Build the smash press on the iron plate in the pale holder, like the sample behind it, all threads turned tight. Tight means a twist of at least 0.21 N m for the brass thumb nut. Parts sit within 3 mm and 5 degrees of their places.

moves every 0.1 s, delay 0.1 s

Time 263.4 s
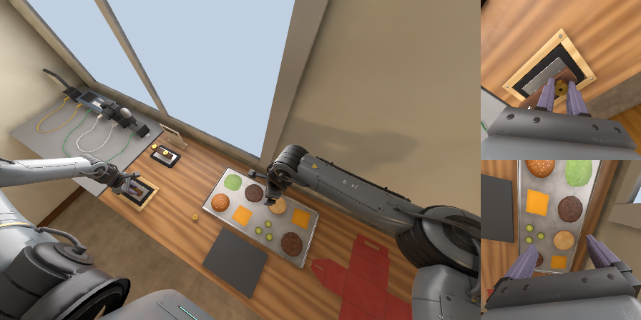C561 R530670303495600506515495599094e583575252 L359710319500600500517500401025e359575281

L500500500500502500525
hold
hold
hold
hold
hold
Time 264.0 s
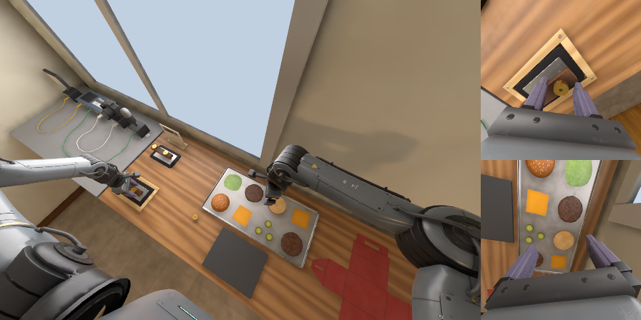C561 R530670303495600506515495599094e582575252 L359710319500600500515500401050e359575281

hold
hold
L500495500
L503490499500497500500
L510487496500489500500
L520486493500480500500
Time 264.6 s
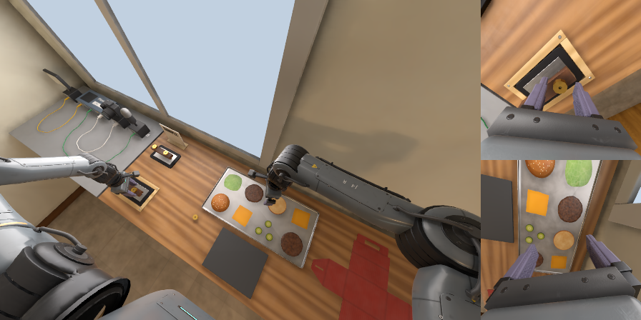C561 R530670303495600506515495599094e583575252 L361706318500600500523500403050e359570282

L533487488500469500500
L542490484500459500500
L548496481500453500500
L550501481500450500500
L550506480500449500500
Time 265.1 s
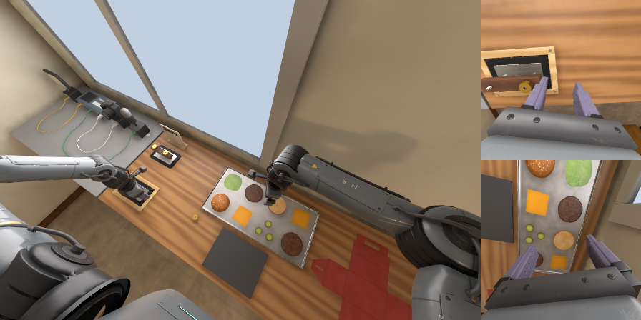C561 R530670303495600506515495599094e582575252 L383702310500600500584500446050e359567282

L549510481500450500500
L549513481500450500500
L549515481500449500500
L549516481500449500500
L549515482500450500500
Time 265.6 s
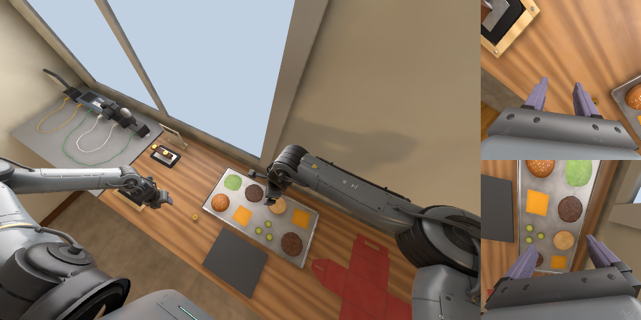C561 R530670303495600506515495599094e582575252 L408709300500600500596500529050e360581282

L549515481500450500500
L548516481500450500500
L545514483500453500500
L540512485500458500500
L529509489500469500500
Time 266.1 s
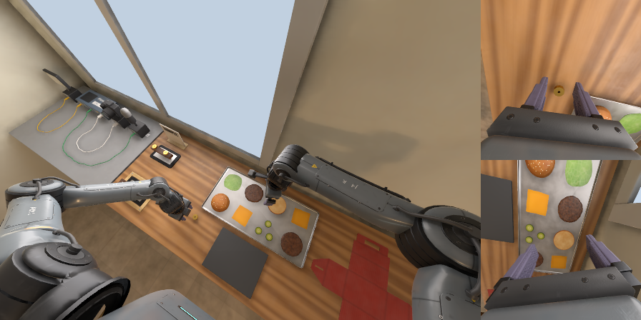C561 R530669303495600506515495599094e582575252 L435717289500600500529500596050e369611278

L518506493500480500500
L508503497500490500500
hold
hold
hold
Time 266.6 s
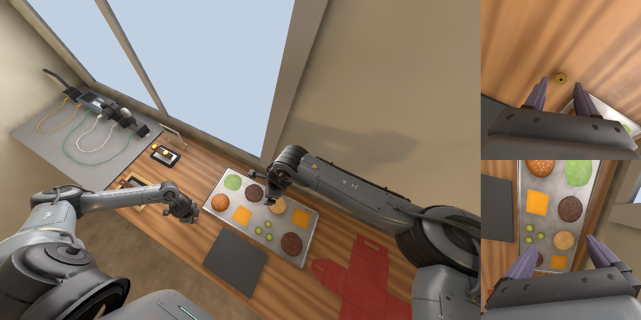C561 R530670303495600506515495599094e582575252 L440719287500600500510500599050e372617277

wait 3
L500503500
L499507500
L499511500
L500514500
L501515500
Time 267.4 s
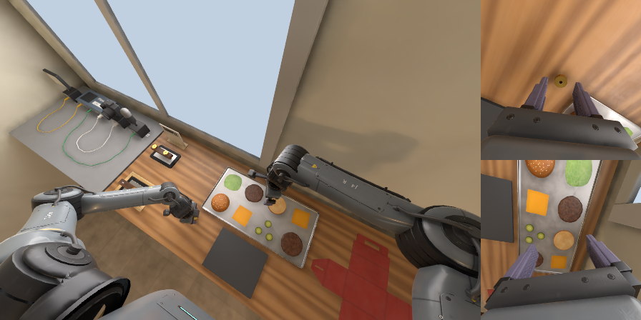C561 R530670303495600506515495599094e583575252 L440723287500600500511500599050e373618276

L500513500500500500460
L500509500500500500460
L500505500500500500460
hold
L500501500500500500461
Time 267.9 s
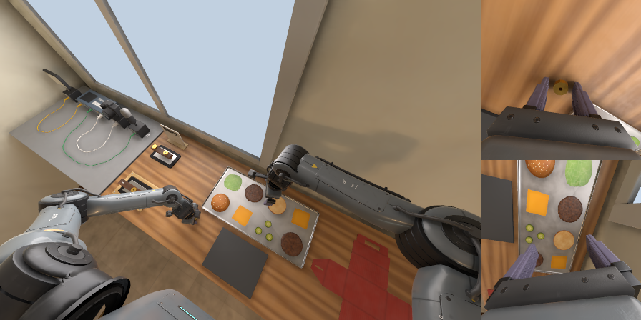C561 R530670303495600506515495599094e583575252 L440728287500600500511500599032e374621275

hold
hold
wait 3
L500497500
L499493500500499500500
L493488503500495500500
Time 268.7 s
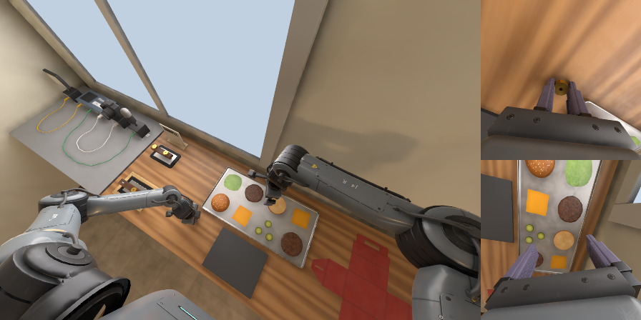C561 R530670303495600506515495599094e582575252 L440726287500600500510500599026e374620275

L485485506500490500500
L474484512500482500500
L466484515500476500500
L459485518500471500500
L456487519500468500500
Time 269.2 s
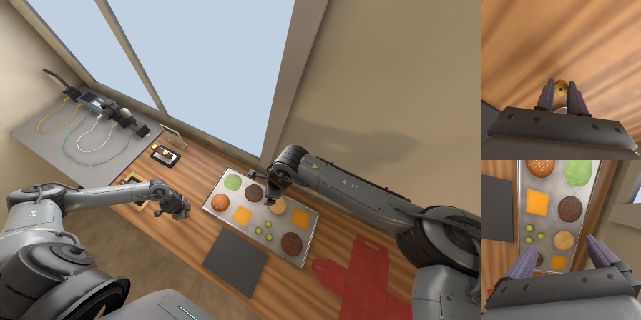C561 R530669303495600506515495599094e583575252 L425718294500600500473500596026e365606277

L455488520500468500500
L454487520500468500500
L454487520500467500500
L454488519500467500500
L455488519500468500500
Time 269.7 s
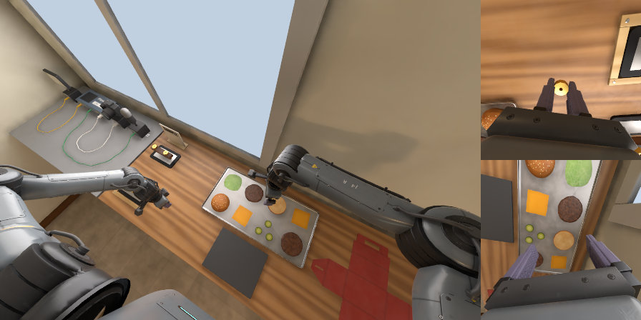C561 R530670303495600506515495599094e583575252 L402712304500600500426500567026e359588279

L455487520500468500500
L454487520500467500500
L454487519500467500500
L454489519500467500500
L454490520500467501500
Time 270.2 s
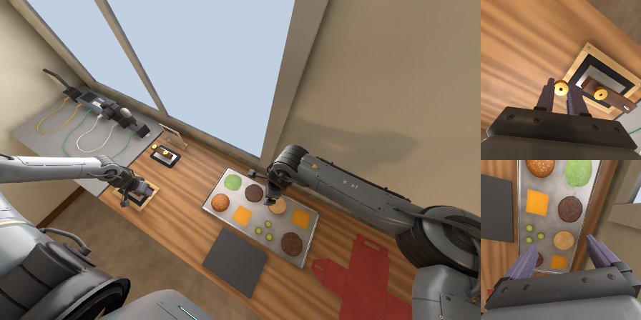C561 R530670303495600506515495599094e583575252 L377705314500600500401500511026e360570283

L454493520500468501500
L454495520501468500500
L454498519501467500500
L454500520500468500500
L458501519500471500500
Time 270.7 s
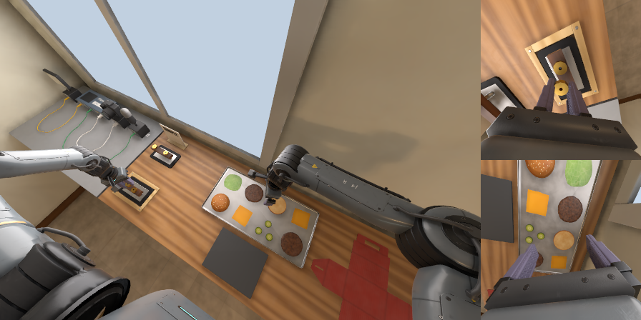C561 R530669303495600506515495599094e583575252 L349702327500600500416500445026e359571283

L463500515500475501500
L473500511500481501500
L484500507500488500500
L493500503
L497500502500499501500
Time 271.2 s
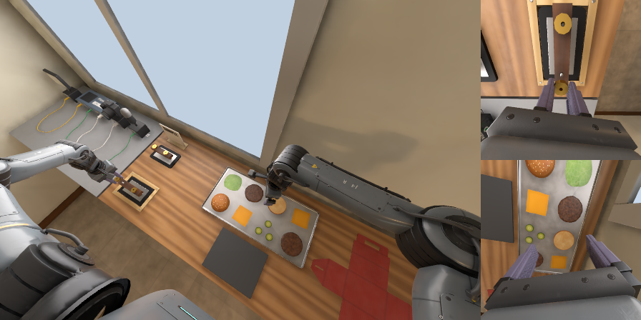C561 R530670303495600506515495599094e583575252 L336702332500600500437500422026e359581281

hold
L500500500500500500500
hold
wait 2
L501501499
L502502498
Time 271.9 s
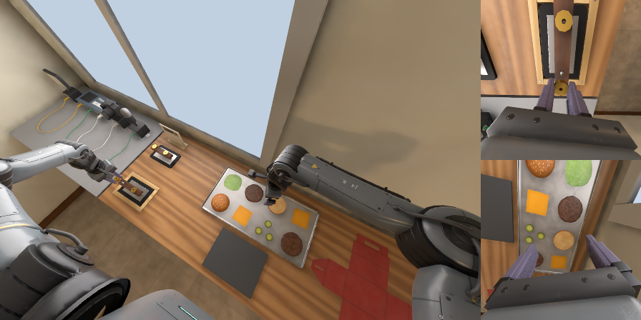C561 R530670303495600506515495599094e583575252 L336702333500600500437500422026e359581281

L504503497
L505504496
L505506496
L504506497
L503506498
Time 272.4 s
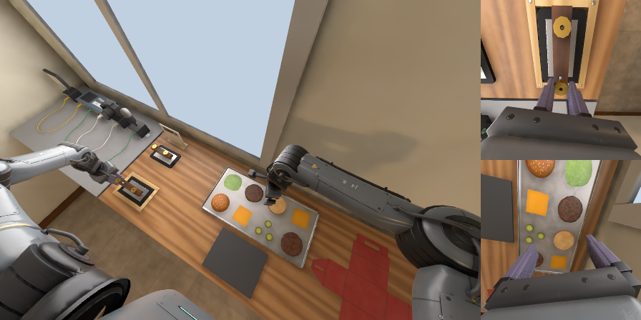C561 R530670303495600506515495599094e582575252 L338704331500600500437500422026e359581281

L501506499
L500505500
L500503501
L500502501
L500502500
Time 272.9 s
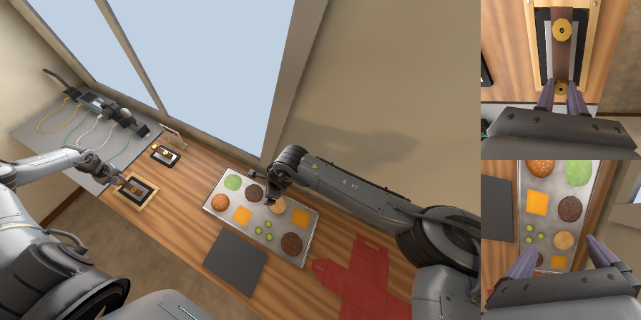C561 R530670303495600506515495599094e582575252 L339707330500600500437500422026e359584280

hold
hold
hold
L500501500
L500502500
L500503500
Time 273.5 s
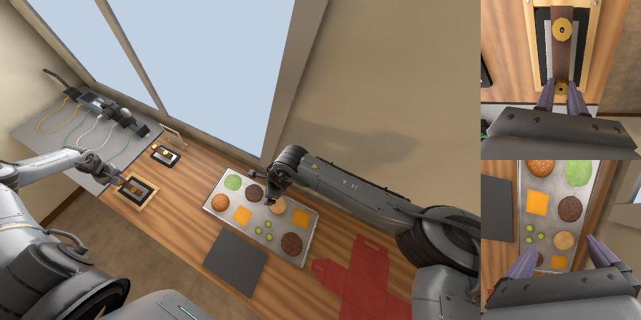C561 R530670303495600506515495599094e582575252 L339708330500600500437500422026e359585280

L499503500500503500500
L500502500500522500500
L500501500500542500500
L500501500500550500500
L500501500500552500500
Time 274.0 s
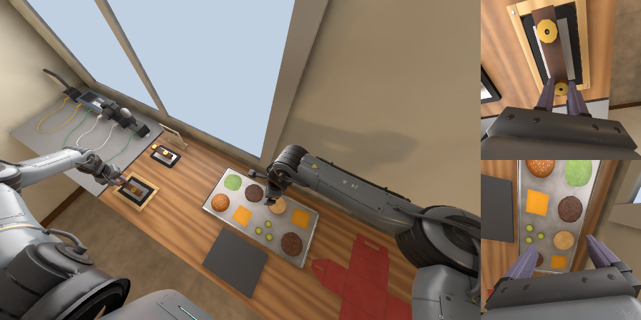C561 R530670303495600506515495599094e582575252 L339709330500600500411500454026e360586281

L500501500500553500500
L499501500500553500500
L499501500500553500500
L499501500500552500500
L499501500500553500500
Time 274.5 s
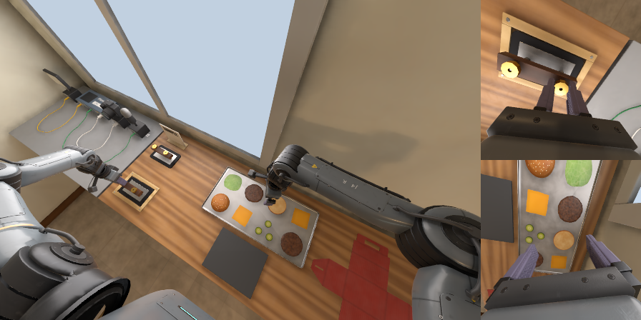C561 R530670303495600506515495599094e582575252 L339709330500600500413500549026e360585281

L499501500500553500500
L499501500500552500500
L499501500500552500500
L499501500500553500500
L499501500500553500500
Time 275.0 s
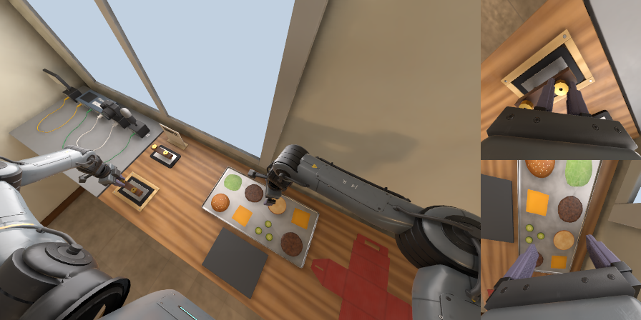C561 R530670303495600506515495599094e582575252 L339709330500600500493500600026e360584282

L499501501500553500500
L499501501500553500500
L499501501501553500500
L499501501501552500500
L499501501500552500500
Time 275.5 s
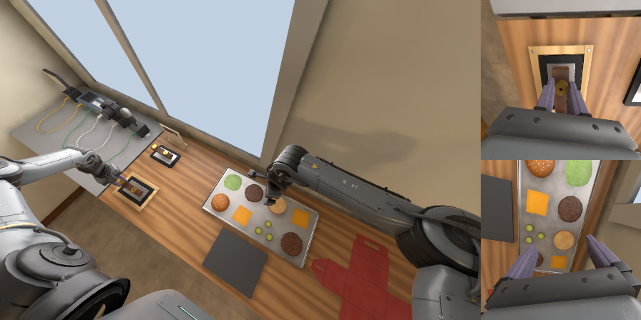C561 R530670303495600506515495599094e582575252 L339709330500600500580500561026e360584282

L499501501500553500500
L499501501501553500500
L499501501501552500500
L499501501500552500500
L500501501500553500500
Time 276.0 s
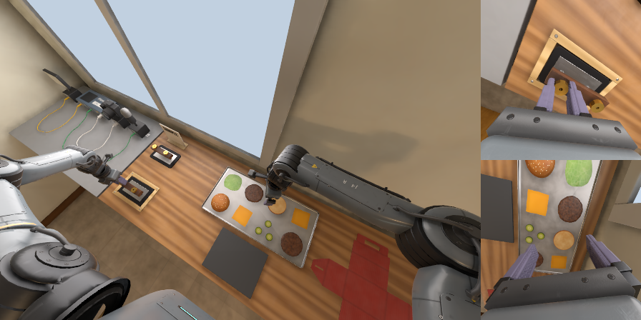C561 R530670303495600506515495599094e582575252 L339709330500600500597500477026e360584282

L500501501500553500500
L500501501500553500500
L500501501500553499500
L500501501500550499510
L500501501500534500500
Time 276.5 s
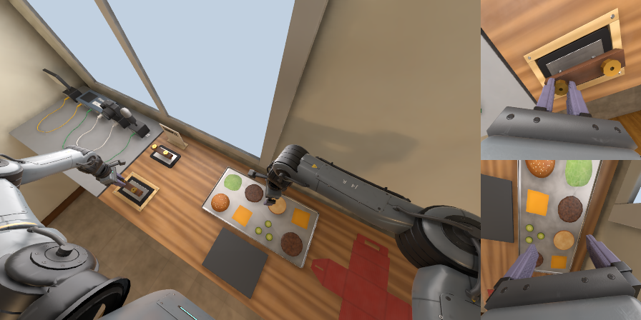C561 R530670303495600506515495599094e583575252 L339709330500600500525500403026e361584283

L500501501500518500500
hold
L500500500500502500500
hold
L500500500
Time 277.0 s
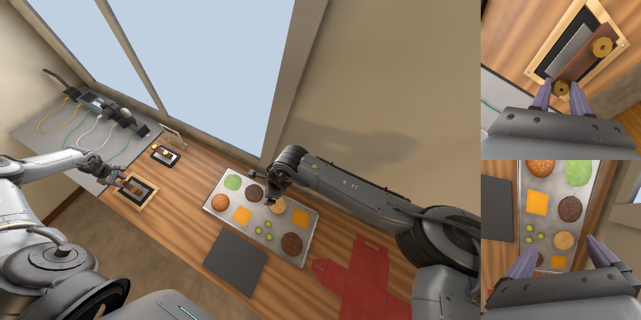C561 R530669303495600506515495599094e583575252 L339709330500600500500500400036e361584283

hold
hold
L500500500500477500500
L500500500500454500500
L500500500500447500500
L500500500500446500500
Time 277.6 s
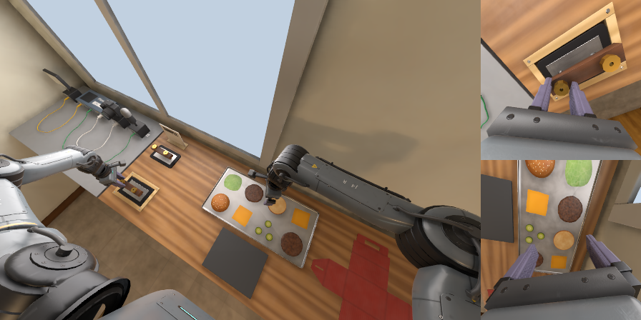C561 R530669303495600506515495599094e583575252 L339709330500600500552500414036e361584283

L500500500500446500500
L499500499500446500500
L500500500500446500500
L500500500500446500500
L500500500500446500500
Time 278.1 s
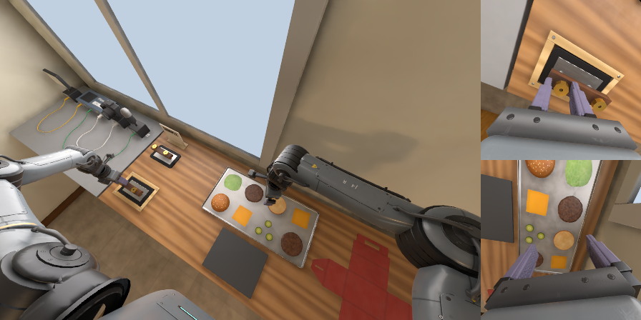C561 R530669303495600506515495599094e583575252 L339709330500600500600500500036e360584282

L500500500500446500500
L500500500500446500500
L500500500499445500500
L500500500499446500500
L500500500500446500500
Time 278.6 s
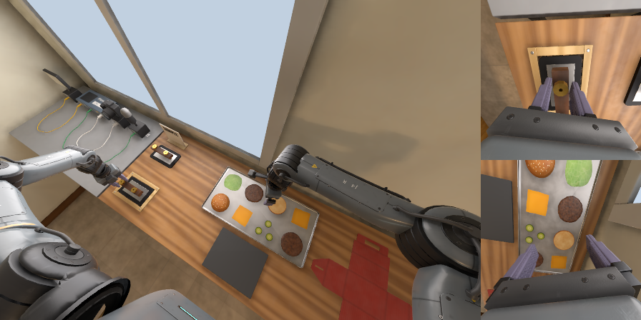C561 R530670303495600506515495599094e583575252 L339709331500600500560500580036e360585282

L500500499500446501500
L500500500500446500500
L500500500500446500500
L499500500500446500500
L500500500500446500500e500499501
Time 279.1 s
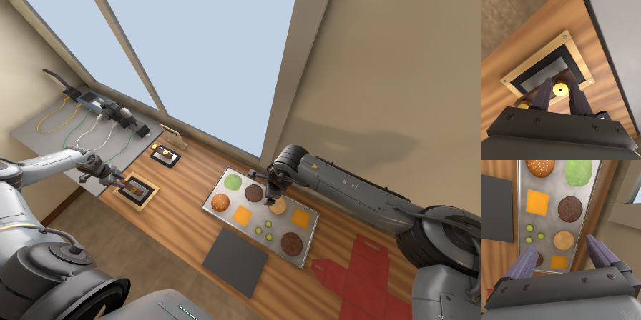C561 R530670303495600506515495599094e583575252 L339709330500600500462500593036e360585281

L500500500500446500500
L500499501500446500500
L500500500500446500500
L500500500500446500500
L500500500500449500464
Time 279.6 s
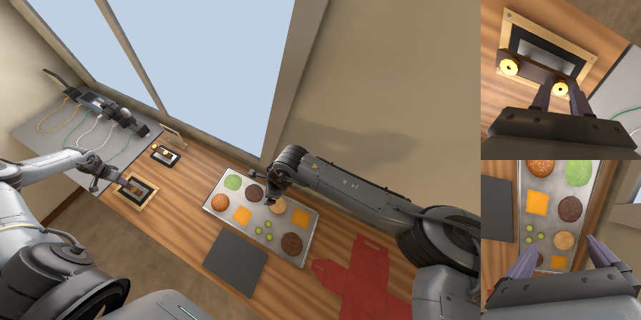C561 R530669303495600506515495599094e583575252 L339709330500600500400500505036e360585281

L500500500500465500500
L500500500500484500500
L500500500500495500500
hold
hold
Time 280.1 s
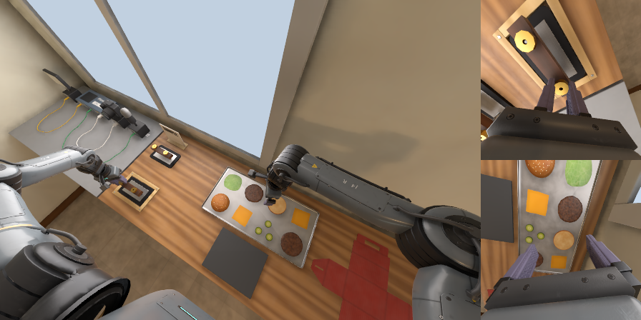C561 R530669303495600506515495599094e583575252 L339709331500600500404500472025e360586281

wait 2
L500500499500523500500
L500500499500546500500
L500500499500554500500
L499500499500554500500
L499500499500554500500
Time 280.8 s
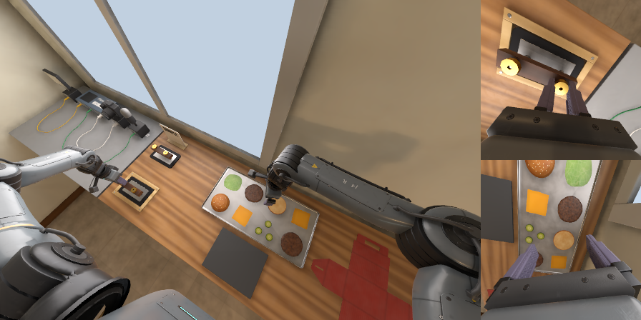C561 R530669303495600506515495599094e583575252 L339709330500600500411500545025e360585281

L499500499500554500500
L499500500500554500500
L499500500500555500500
L498500500500555500500
L498500500500554500500
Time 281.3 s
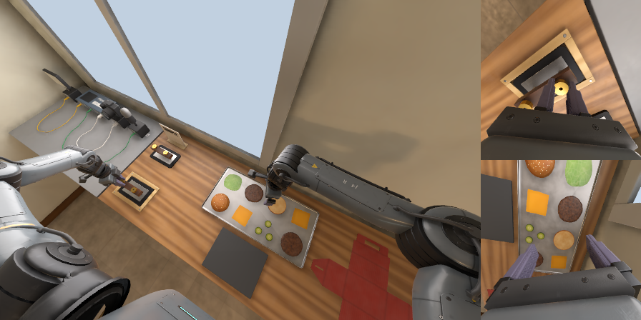C561 R530669303495600506515495599094e582575252 L339709330500600500483500599025e360585281

L498500500500554500500
L498500501500555500500
L498500501500555500500
L498500501500554500500
L498500501500554500500
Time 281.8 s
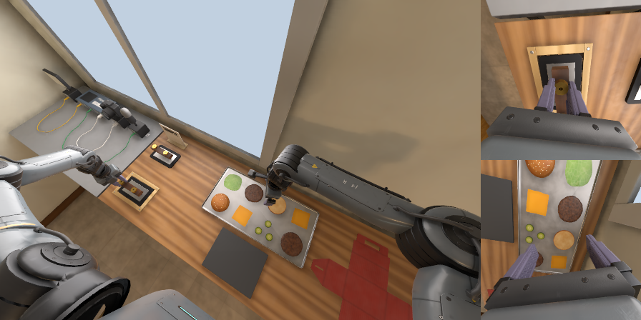C561 R530669303495600506515495599094e582575252 L339709330500600500582500557025e360584282

L499500502501554500500
L499500502501554500500
L499500502501554500500
L499500502501554500500
L500500502501555500500
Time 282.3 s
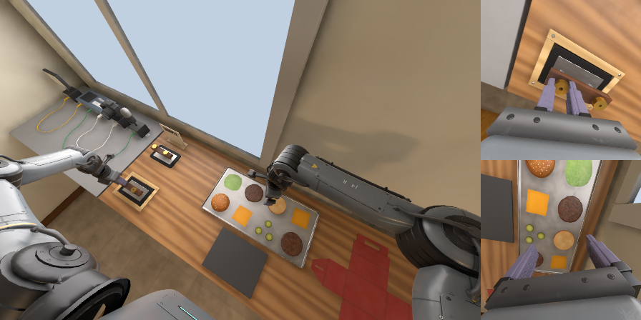C561 R530669303495600506515495599094e583575252 L339709330500600499591500459025e360584282

L500500502500555500500
L500500502500554500500
L500500502501554499500
L501500501500551499511
L501500501500536500500
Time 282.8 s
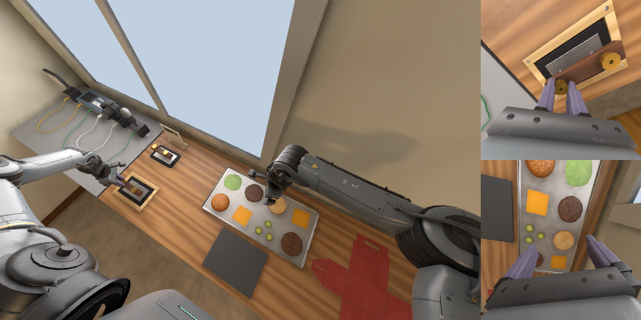C561 R530669303495600506515495599094e583575252 L339709330500600500513500401025e361584283

L501500501500518500500
L501500501500507499500
hold
hold
hold
hold
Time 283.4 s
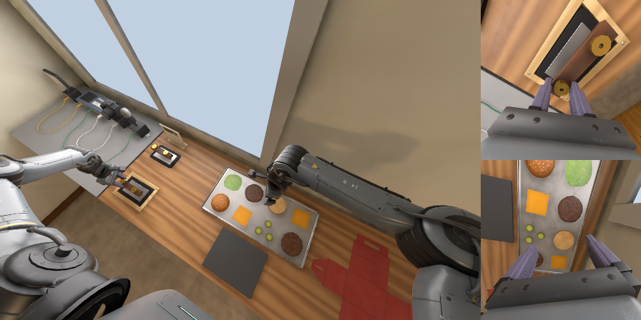C561 R530669303495600506515495599094e583575252 L339709330500600500496500400036e361584283

hold
L500500500500478500500
L500500500500456500500
L500500500500449500500
L500500500500448500500
L500500500500448500500
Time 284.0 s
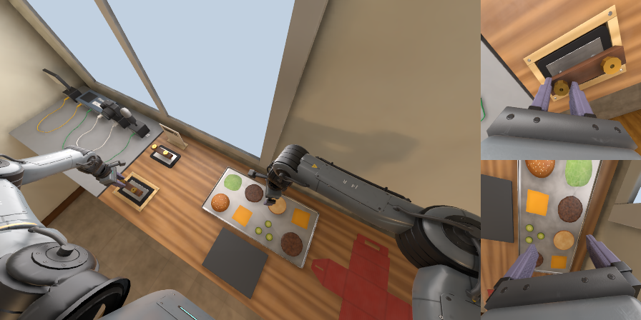C561 R530669303495600506515495599094e583575252 L339709330500600500547500411036e361584283

L500500500500448500500
L500500499500448500500
L500500500500448500500
L500500500499448500500
L500500500499449500500
